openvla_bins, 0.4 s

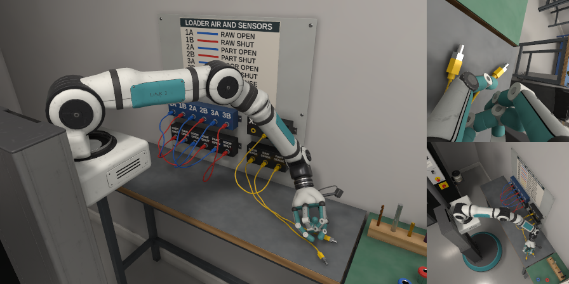R 316 290 977, 14 93 -33, -91 -1 -41, 21, tips 0 -14 145, -14 4 120, 15 22 108, -8 12 147, 20 7 92. Base. Camera 1646, -4 -89 -46

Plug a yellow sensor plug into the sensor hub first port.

130 142 123 128 129 132 34 128 128 128 128 128 128 128 128 128 128 128 128 128 128 128 128 128 128
